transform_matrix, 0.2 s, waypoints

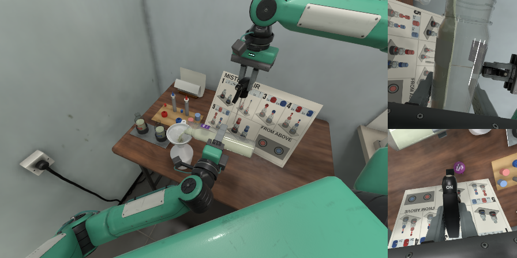R 500 -323 363, -1 0 -100, 79 62 0, 21. L 412 -216 255, 74 -68 1, -3 -2 100, 55. Base. Head -18 49. Camera 128 -27 668, 62 -20 -76, -31 -95 0
right matrix: -0.618 0.787 -0.005 0.500 0.787 0.618 0.004 -0.323 0.007 -0.002 -1.000 0.363; gripper: 0.021
left matrix: 0.675 -0.026 0.737 0.412 0.737 -0.019 -0.676 -0.216 0.031 0.999 0.006 0.255; gripper: 0.055
base: 0.000 0.000 0.000
head: -0.319 0.861

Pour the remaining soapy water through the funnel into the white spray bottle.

right matrix: -0.617 0.787 -0.005 0.500 0.787 0.617 0.005 -0.323 0.007 -0.001 -1.000 0.363; gripper: 0.000
left matrix: 0.676 -0.020 0.737 0.412 0.737 -0.017 -0.676 -0.216 0.026 1.000 0.003 0.256; gripper: 0.045
